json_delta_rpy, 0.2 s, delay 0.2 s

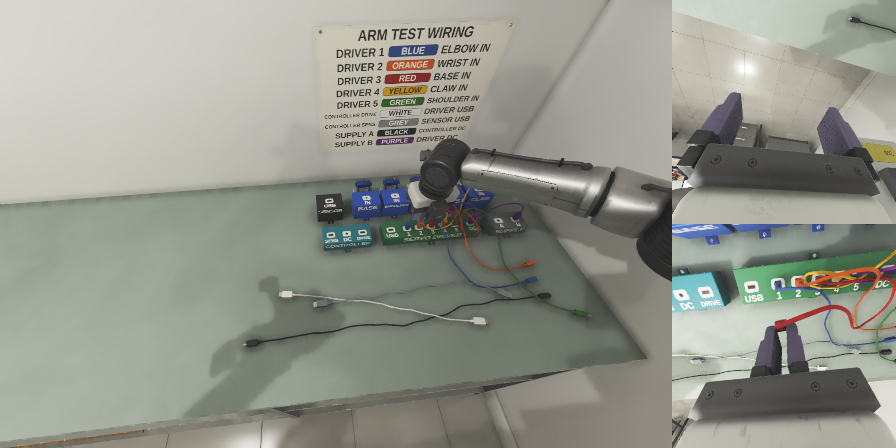R 613 -297 978, 14 -6 -99, 2 -100 7, 11. L 311 365 1218, 0 0 -100, 0 -100 0, 94. Base. Head -10 52. Camera 234 -13 1472, 61 -11 -79, -17 -98 0

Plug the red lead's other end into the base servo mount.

{"right": {"position": {"x": 39.8, "y": 29.5, "z": -3.7}, "rotation": {"roll": 1.1, "pitch": -5.8, "yaw": -1.2}, "grip": 0.00}}
